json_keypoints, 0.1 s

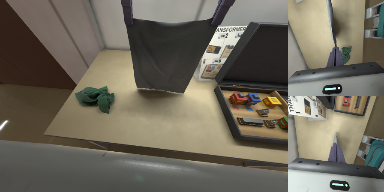R 512 -173 1169, 0 0 -100, -100 0 0, 2. L 509 92 1163, 1 0 -100, -100 0 -1, 2. Base. Head 6 54. Camera 142 7 1268, 58 6 -81, 10 -100 0
{"right": {"points": [511.9, -173.4, 1289.2, 523.4, -173.3, 1169.3, 501.0, -173.3, 1169.2]}, "left": {"points": [508.7, 92.1, 1283.0, 498.2, 92.4, 1162.9, 520.7, 92.3, 1163.1]}, "base": [0.0, 0.0, 0.000], "head": [0.100, 0.950]}

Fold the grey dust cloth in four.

{"right": {"points": [495.3, -174.5, 1269.2, 505.2, -174.1, 1149.2, 485.2, -174.0, 1149.2]}, "left": {"points": [491.1, 92.7, 1265.0, 480.3, 92.6, 1145.0, 502.5, 92.5, 1145.0]}, "base": [-0.1, -0.1, 0.000]}
